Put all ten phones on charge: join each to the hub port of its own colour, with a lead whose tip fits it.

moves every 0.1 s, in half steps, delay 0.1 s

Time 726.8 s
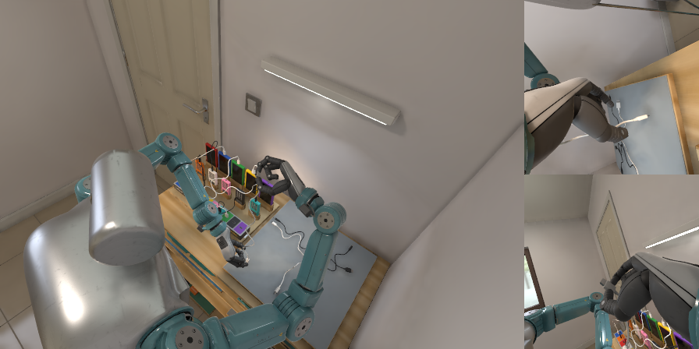C545 R510628380405527517503454589004t518533606i518558608m507545563e540686312 L508735377567573512483499599033t515486625i515421625m506456574e433662443

R500504500 L504504500497502512500
hold
hold
L500500500
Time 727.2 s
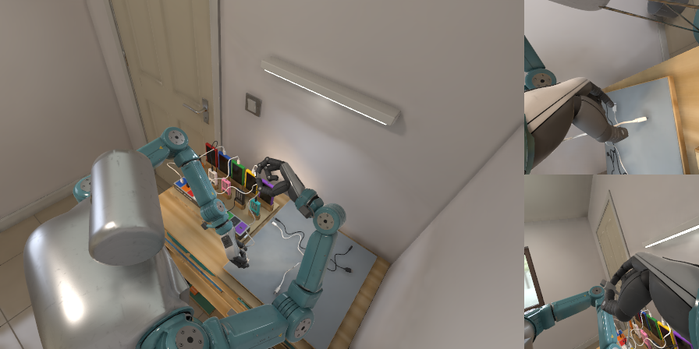C545 R510629380405527517503454589004t516533606i518559608m507545563e539687312 L509735377562578510484500599033t515486625i515421625m506456574e437658442

hold
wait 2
R500502500
R500504500
R500504500
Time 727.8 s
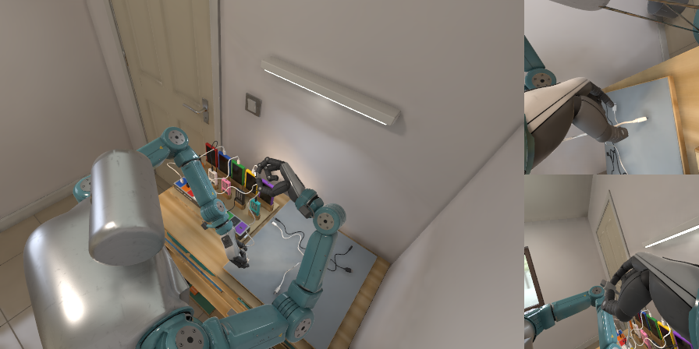C545 R510629380405527517503454589003t516534606i518559608m507545563e539687312 L509735377562578510484500599033t515486625i515421625m506456574e437658442

hold
hold
hold
hold
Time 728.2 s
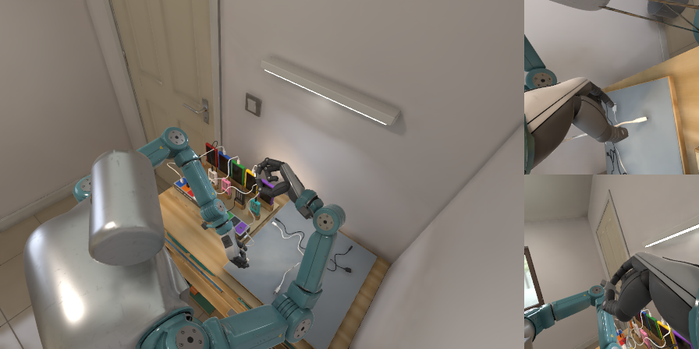C545 R510630380405527517503454589003t516534606i518559608m507545563e539687311 L509735377562578510484500599033t515486625i515421625m506456574e437658442

hold
L500504500499496497500t500494500i500505500
L499506497500490494500t500488500i500511500
Rt501507497 L497510497502482490500t500494499i500505499e472562504
L499514497503476486500t501483496i502516496m500500497
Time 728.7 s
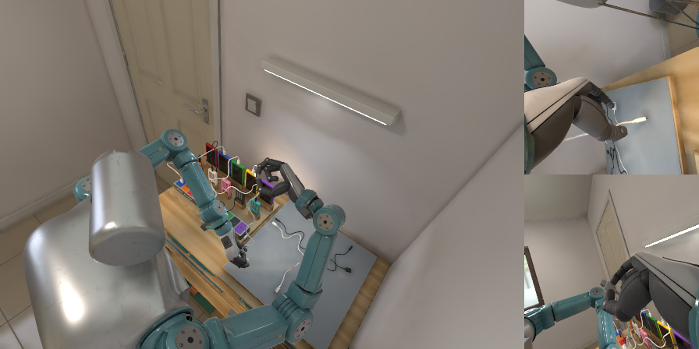C545 R510630380405527517503454589003t516534606i518559608m507545563e539687311 L509736377564576513479500598022t515479625i515428625m506456574e433666443

L499518497505472483500t500498500i500503500m499500500
L497520497506468481500t500494499i500506500m500500499
L499520497506468481500t502483495i502516495m500500498
L500518496504468480500t500499500i500501500m500500501
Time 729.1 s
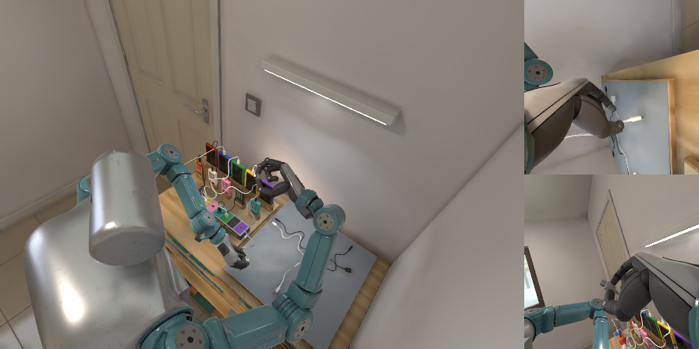C545 R510630380405527517503454589004t517533606i518559608m507545563e539687311 L508740377568567530459500591010t516471623i516435624m506457573e426686439

L500518496504468480500t499507502i498493502
L500520496506468481500
L500520496506468481500
L500520496506470481500
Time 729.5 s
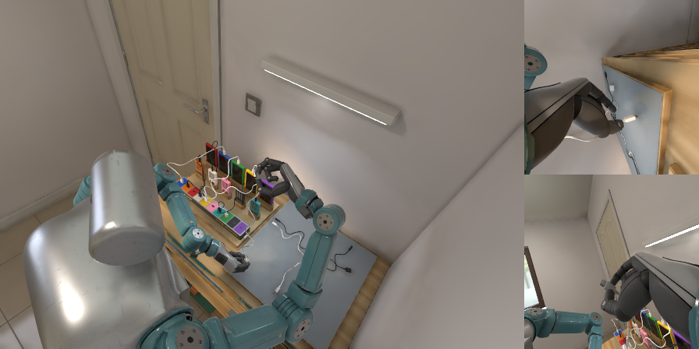C545 R510630380405527517503454589004t517533606i518559608m507545563e539687311 L508743377567558546441504581012t515472624i515434625m506457574e422699433

L501518498505472483500i500499500
L502516501504474484500
L507514505503480488500
L511510511501488492500e507510483
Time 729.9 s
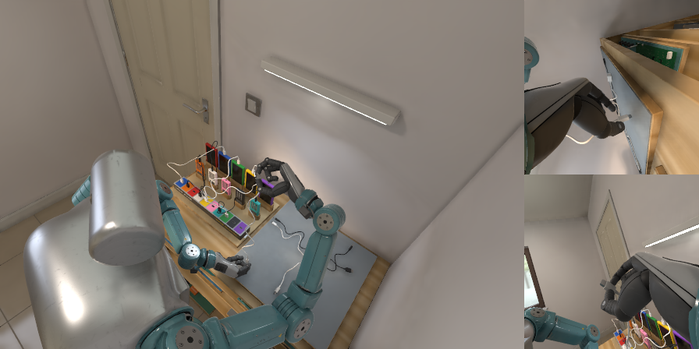C545 R510630380405527517503454589004t517533606i518559608m507545563e539687311 L508747378562547563425511565015t515474624i515433625m506456574e419712421

L512506513502494496500
L509504510
hold
hold
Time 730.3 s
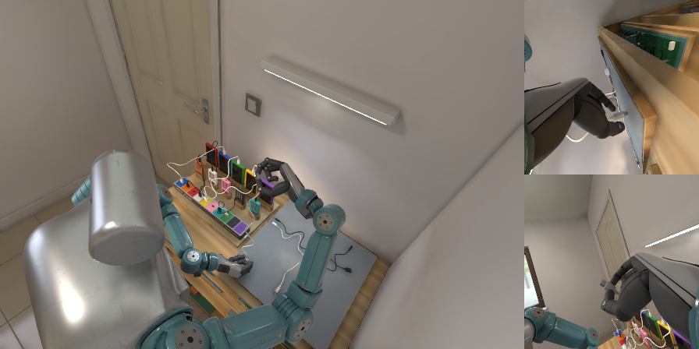C545 R510630380405527517503454589004t517533606i518559608m507545563e539687311 L510748380560545566423512562015t515474624i515433625m506456574e420712420

hold
Lt500495500i500504500
hold
Lt500495500i500504500
Lt500496500i500504500
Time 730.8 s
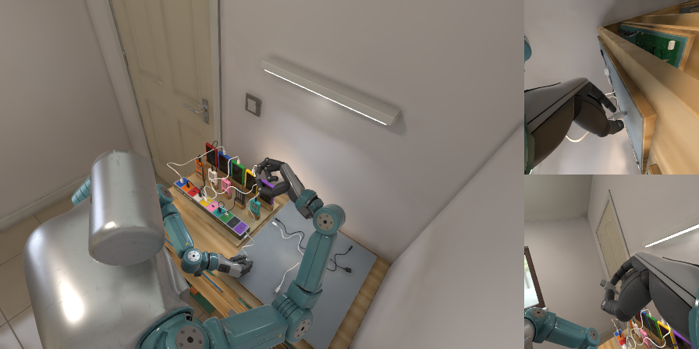C545 R510630380405527517503454589004t517533606i518559608m507545563e539687311 L510748380560545566423512562009t515470624i515436625m506457574e420712420

Lt500496500i500504500
Lt500496500i500505500
Lt500496500i500505500
Lt500498500i501505500
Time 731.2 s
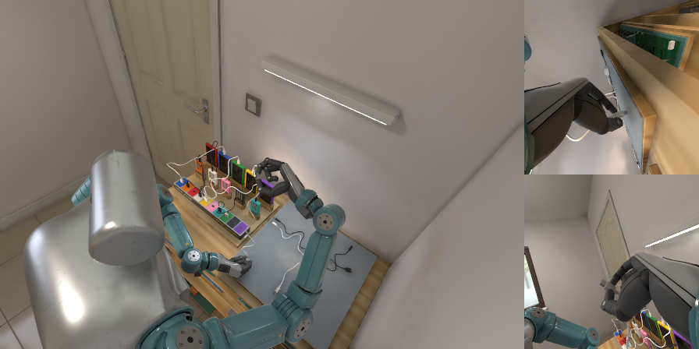C545 R510630380405527517503454589004t517533606i518559608m507545563e539687311 L510748380560545566423512562003t515466624i516440626m506457574e420712420

Lt500497499i500503499
Lt501493497i501506497m500500498
Lt501489496i501509496m500500497
Lm500500497
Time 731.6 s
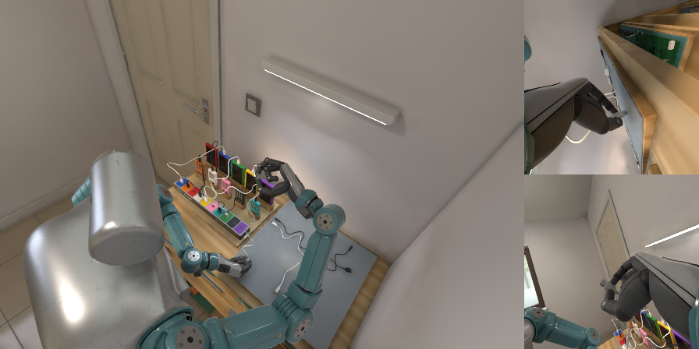C545 R510630380405527517503454589004t517533606i518559608m507545563e539687311 L510748380560545566423512562001t515465624i516442625m506456573e420712420

Lm500500497
Lm500500497
Lm500500497
hold
Lm500500497
L502496501500502500500t502484495i503514495m500500497
L504488502502504501500t503476490i504522490m500500497
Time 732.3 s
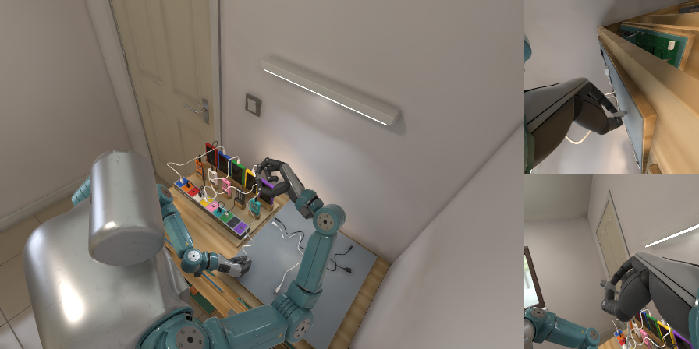C545 R510630380405527517503454589004t517533606i518559608m507545563e539687311 L510748380560545566423512562000t515465624i516442625m506456568e420712420

L506476502503508503500t503476490m500500497
L509464504504512506500i503523490
L510450506505516509500i502523489m500499498
L511436509506520511500e522444548
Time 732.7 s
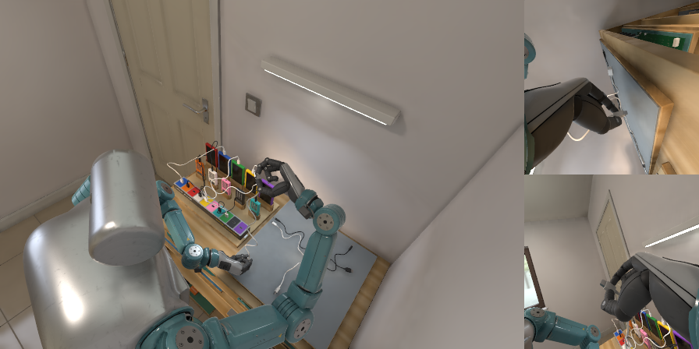C545 R510630380405527517503454589004t517533606i518559608m507545563e539687311 L512743380563545563426509567000t515463624i518442625m506456564e421708424

L505426515504518512500e520434551
L495420524500514511500e508432551
L485418531498508510500e495430550
L478416539494502510500t506477490e487428549
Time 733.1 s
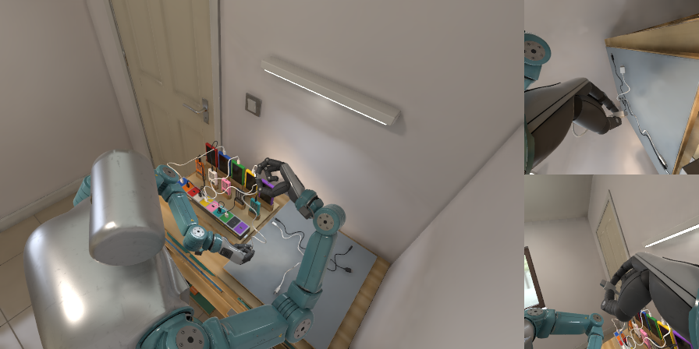C545 R510630380405527517503454589004t517533606i518559608m507545563e539687311 L513728383567549556435502576000t514463624i519443625m506455563e424696434

L472416543492498510500e477426545
L469416544492498510500
L473422541494498510500
L476434533494498509500
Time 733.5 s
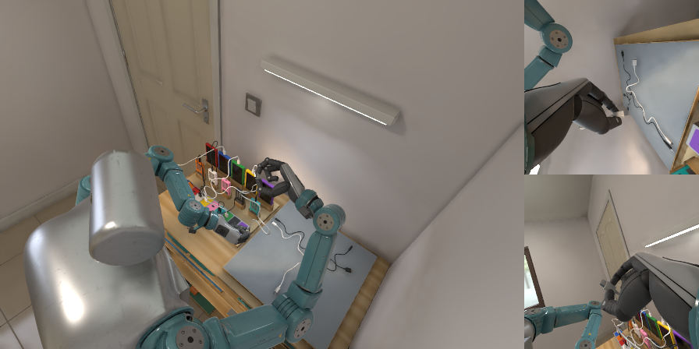C545 R510630380405527517503454589004t517533606i518559608m507545563e539687311 L506708393563557553435501576000t514463624i519443625m506455563e418676446

L481450527495498507500
L488466519496498505500t507476490
L494480510
hold
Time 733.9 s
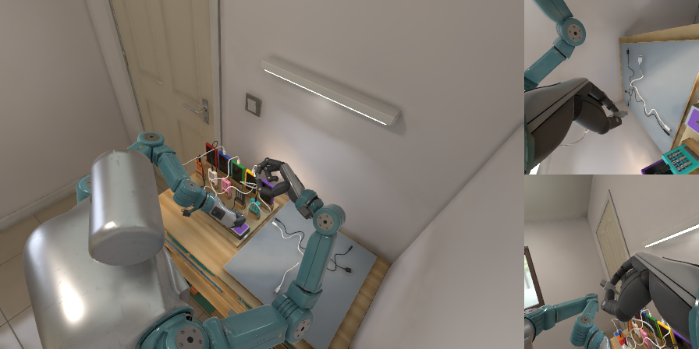C545 R510630380405527517503454589004t517533606i518559608m507545563e539687311 L502700397560562552434500576000t515463624i519443625m506455563e414669448

hold
Rt502507497
hold
hold
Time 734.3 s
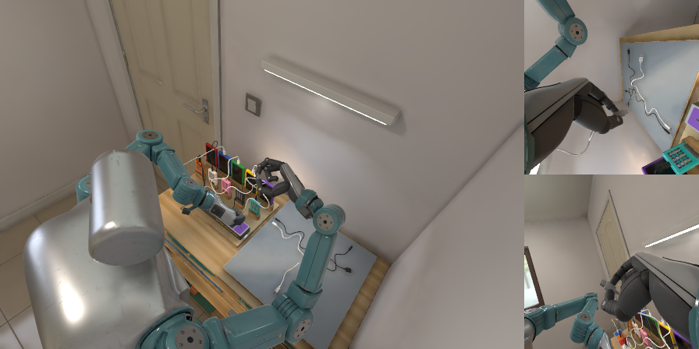C545 R510630380405527517503454589004t517533606i518559608m507545563e539687311 L502699398559562552434500575000t517464624i519443625m506455563e414668448

hold
hold
hold
hold
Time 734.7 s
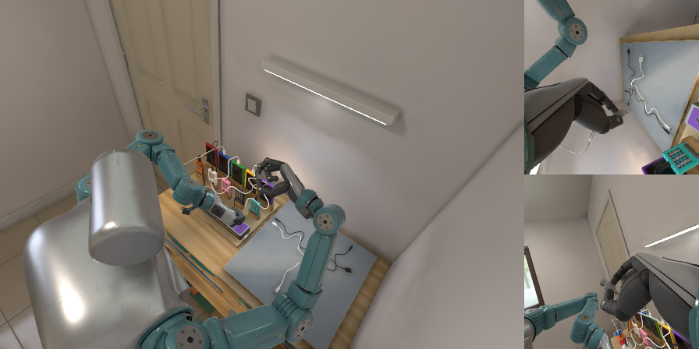C545 R510630380405527517503454589004t518533606i518558608m507545563e539687311 L502699398559562552434500575000t517464624i519443625m506455563e414668448

hold
hold
B497504501
B490513502
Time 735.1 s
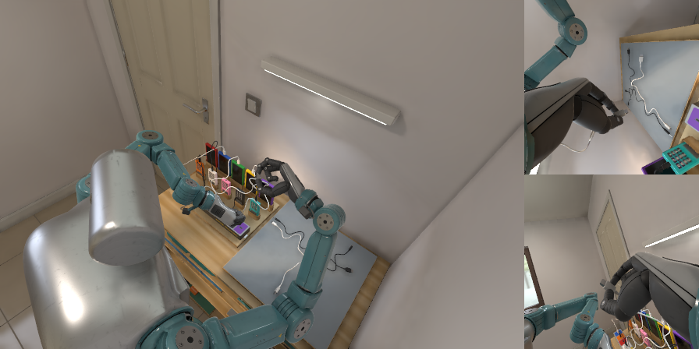C545 R510630380405527517503454589004t518533606i518558608m507545563e539687311 L502699398559562552434500575000t517464624i519443625m506455563e414668448

B484521503
B484521503
B491512502
hold
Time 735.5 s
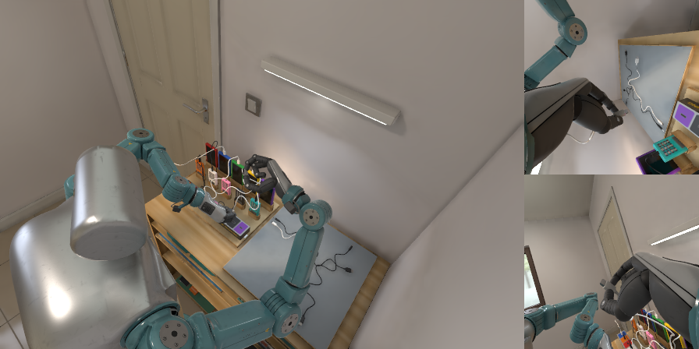C545 R500630383405527516502454589004t518533606i518558608m507545563e530687314 L492698401559562552434500575000t517464624i519443625m506455563e404668450

hold
hold
hold
hold
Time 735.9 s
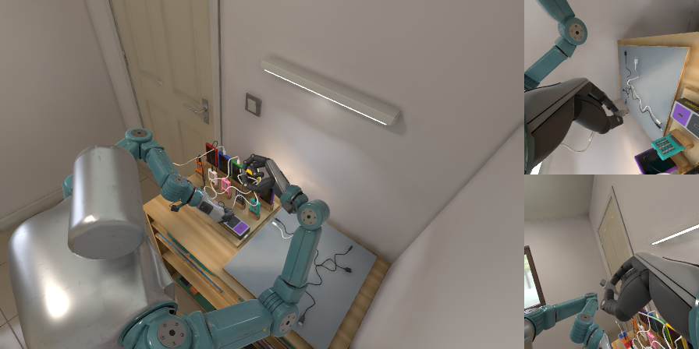C545 R500630383405527516502454589004t518533606i518558608m507545563e530687315 L492699401559562552434500575000t517464624i519443625m506455563e403668450

hold
hold
R498500499
hold
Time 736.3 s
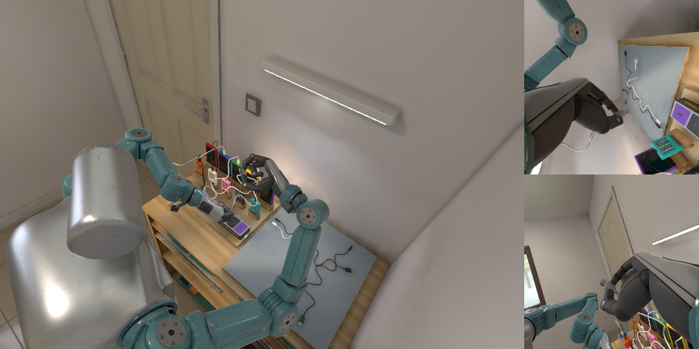C545 R500630383405527516502454589004t518533606i518558608m507545563e530687315 L492699401559562552434500575000t517464624i519443625m506455563e403668450

hold
R503504499499500497500 L501498498502500501500t506476490i502522490
R507508499499498493500 L501494498504502502500
R513514495498498488500 L503488497506504500500
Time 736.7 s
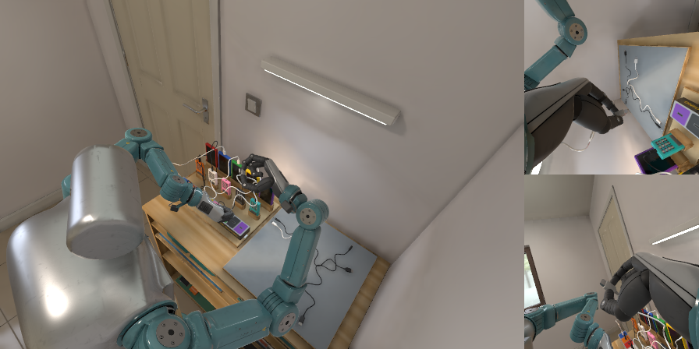C545 R500630383405528516502455589004t518533606i518558608m507545563e530687314 L492698401559562552434500575000t518464624i517443625m506455563e404668450

R520522493498498484500 L503484497508504501500t500476490i504521491
R525530491497496477500 L504478495512506503500
R531536489495496470500 L507472494514508502500t496478490i504522490
R537542485495496465500 L508468492516508502500
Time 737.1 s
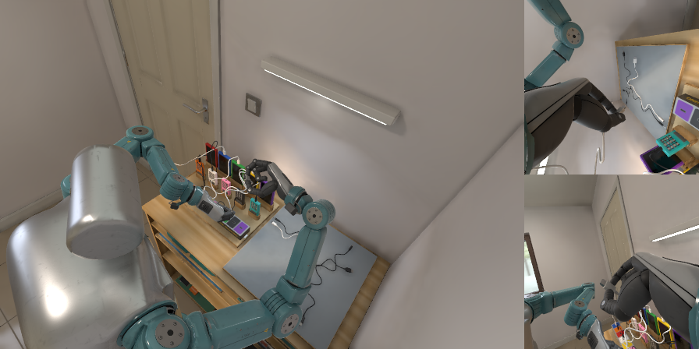C545 R504635382409539513494456590004t518533606i518558608m507545563e532684313 L493695400560559554436494577000t524462624i516442625m506455563e406665451

R541548485493494465500 L508466492520510504500
R541548485492494462500 L508464492520510504500
R538548486492494462500 L508464492520510504500
R539548484494494463500t501509496i503487492 L508464492520510504500t498478490i503524489
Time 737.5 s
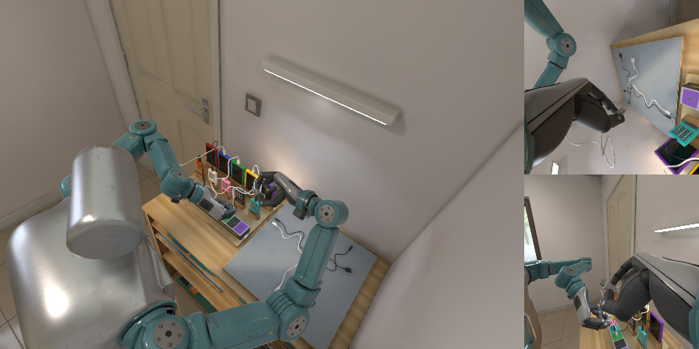C545 R514647378424564507479465591004t518533606i518558608m507545563e536678309 L494687398563552558443481580000t521463624i518442625m506455563e413656450

R539550484495494461500t500507496i502488493 L508464490520510504500
R541550485495494461500 L508464490520510504500
R538550486494494463500e514478478 L508464492520510504500
R538550486494496463500t500507497e516478468 L508464492520510504500t498478490
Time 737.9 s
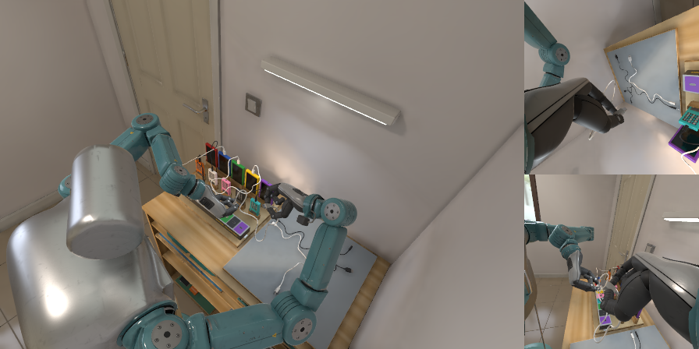C545 R522657375442581502468475591004t518533606i518558608m507545563e538675307 L496680397566546560449468580000t520463624i516442625m506455563e417649448

R537550485495496461500e512484472 L508464492520510504500
R534550486495494461500e507494479 L509464493520510504500
R529552488496494464500 L509464493520510504500
R521552491502494464500 L509462493522512505500
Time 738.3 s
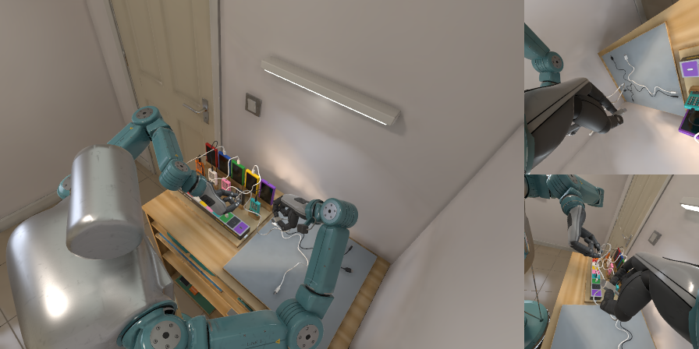C545 R531669371466594496459489591004t518533606i518558608m507545563e540672302 L498672395569539561456455578000t518463624i516442625m506455563e420641446

R512554496506494466500 L511460494524512506500e512454481
R502554501509494467500 L513460495526512504500e510452480
R494556504512494466500 L515460495528514505500
R486556507516494468500 L517460496530516506500
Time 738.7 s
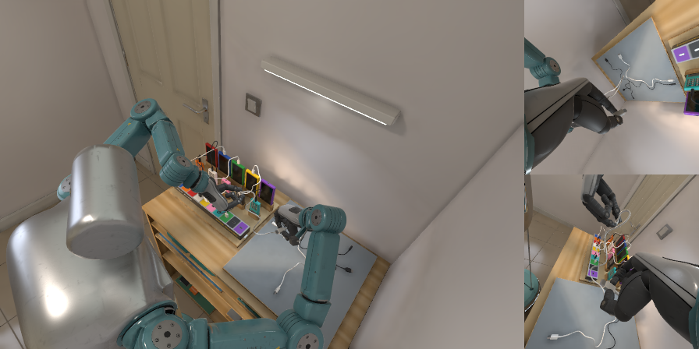C545 R534680371491600499454497589004t518533606i518558608m507545563e540676297 L501663394573530561465440572000t517463624i516442625m506455563e423631442

R478556510519492469500 L519458497530516506500
R476556512521492470500 L519458497532516507500
R478558512519492469500 L519456497533516505500
R478558510519492471500 L519456495533516505500
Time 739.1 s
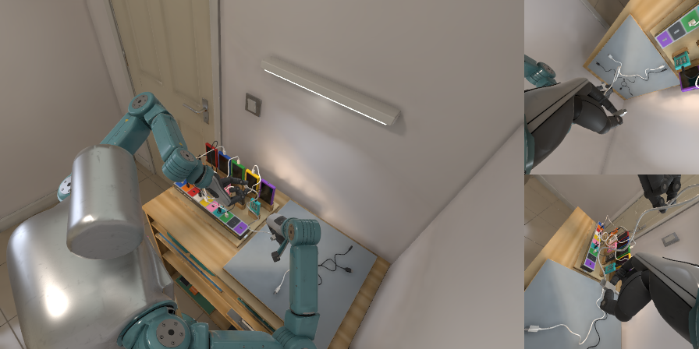C545 R531694374518597514448497585004t518533606i518558608m507545563e537687288 L505652393580519557477422558000t517463624i516442625m506455563e425621437

R478558510520492472500 L519458497533516505500
R478560510521492470500 L519458497534516506500
R478560512519492469500 L519456497534516508500
R478558512519492469500 L519456497532516507500
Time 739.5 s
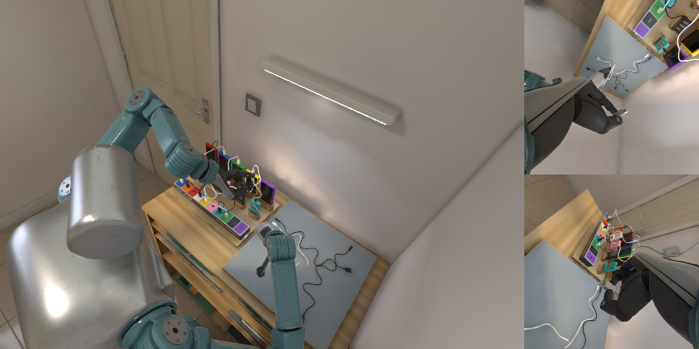C545 R528705376535590527443497582004t518533606i518558608m507545563e533693282 L509644392585510552485410542000t517463624i516442625m506455563e426616433

R478558510521492470500 L518456499531516504500
R479558509521492470500 L516460498531516504500t500477491
R482556508519494469500 L516464498528514505500
R484554508520494467500 L513472499522510505500
